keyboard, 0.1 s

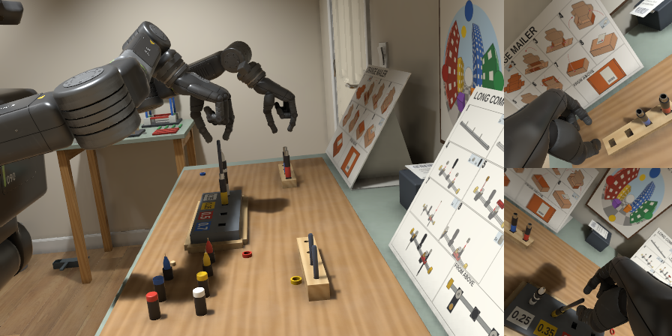R -90 180 1029, 4 100 3, 100 -4 1, 10, tips 15 30 124, 16 64 125, 7 45 72, -10 41 63, -22 40 58. L 58 232 1351, 0 100 0, -100 0 0, 13, tips 15 -27 125, 15 -67 125, 6 -43 74, -10 -40 66, -21 -39 60. Base. Camera 371, -2 24 97, 100 10 0

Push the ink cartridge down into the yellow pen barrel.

R> r1 ring 0 0 1 L> x1
